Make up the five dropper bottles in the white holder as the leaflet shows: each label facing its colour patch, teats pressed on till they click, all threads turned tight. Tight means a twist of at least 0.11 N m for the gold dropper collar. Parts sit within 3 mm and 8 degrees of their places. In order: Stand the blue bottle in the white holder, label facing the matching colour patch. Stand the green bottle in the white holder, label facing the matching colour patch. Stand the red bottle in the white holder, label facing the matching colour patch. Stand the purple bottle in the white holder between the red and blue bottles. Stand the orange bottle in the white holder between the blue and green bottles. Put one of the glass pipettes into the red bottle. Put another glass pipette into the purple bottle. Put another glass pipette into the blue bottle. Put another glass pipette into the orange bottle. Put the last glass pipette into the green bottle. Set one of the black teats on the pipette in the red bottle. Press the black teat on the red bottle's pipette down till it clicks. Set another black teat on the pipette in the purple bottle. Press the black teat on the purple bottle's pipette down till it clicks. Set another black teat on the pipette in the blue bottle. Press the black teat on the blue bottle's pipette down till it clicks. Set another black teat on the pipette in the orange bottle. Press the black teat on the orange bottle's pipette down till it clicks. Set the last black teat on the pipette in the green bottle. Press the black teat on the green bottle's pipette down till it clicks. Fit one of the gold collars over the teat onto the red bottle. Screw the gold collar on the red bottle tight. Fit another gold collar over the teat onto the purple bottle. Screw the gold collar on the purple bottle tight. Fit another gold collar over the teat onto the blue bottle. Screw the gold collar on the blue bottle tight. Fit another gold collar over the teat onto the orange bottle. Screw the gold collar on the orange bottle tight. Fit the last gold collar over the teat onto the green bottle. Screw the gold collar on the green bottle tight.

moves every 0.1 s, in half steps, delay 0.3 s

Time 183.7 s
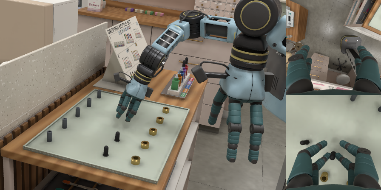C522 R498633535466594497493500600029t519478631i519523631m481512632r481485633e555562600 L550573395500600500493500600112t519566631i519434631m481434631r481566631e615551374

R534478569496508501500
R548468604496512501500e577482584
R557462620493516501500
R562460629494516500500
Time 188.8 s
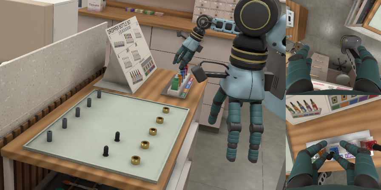C522 R557619658460592499544521587029t519478631i519523631m481505631r481480635e644569619 L550573395500600500493500600112t519566631i519434631m481434631r481566631e615551374

hold
hold
hold
hold
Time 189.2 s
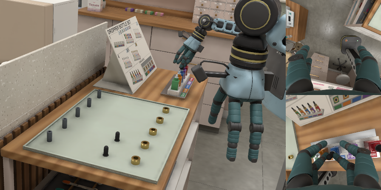C522 R557620659456589491543530585029t519478631i519523631m481505631r481480635e643570619 L550573395500600500493500600112t519566631i519434631m481434631r481566631e615551374

hold
Rt500511500i500490500m500511501r500492498
Rt500516499i500489500m500509500
Rt500514499i500489500m500508499r500492498
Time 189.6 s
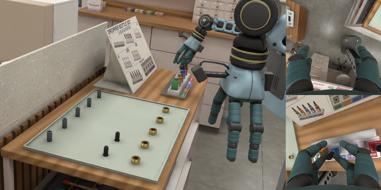C522 R557619658456589491543530585029t519478631i519523631m481505631r481480635e643571619 L550573395500600500493500600112t519566631i519434631m481434631r481566631e615551374

Ri500489499m500510500r500496498
Rm500511501r500502498
Ri500495499m500509501r500504499
Rr500504499
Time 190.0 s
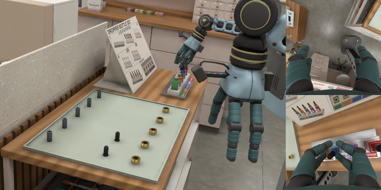C522 R557619658456589491543530585002t519493631i519511631m481514630r481473632e643571619 L550573395500600500493500600112t519566631i519434631m481434631r481566631e615551374

Rm500502500
hold
Rr500501500
hold
hold
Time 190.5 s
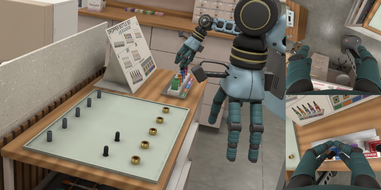C522 R557619658456589491543530585000t519493631i519508631m481523631r481477631e643571619 L550573395500600500493500600112t519566631i519434631m481434631r481566631e615551374

R499496496510500494500e498498501
R496494493521500484500
R494492490530498476500
R492492488533498474500
R497490487527498473500
R505486485519498470500
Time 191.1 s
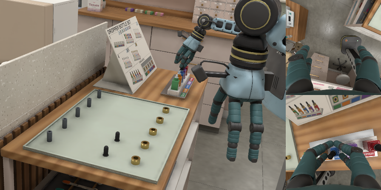C522 R557619658462593498545520587000t519493631i519508631m481523631r481477631e643569619 L550573395500600500493500600112t519566631i519434631m481434631r481566631e615551374

R518482484505498466500
R528478483492500464500
R534476481485500462500e468486515
R535476482484500464500
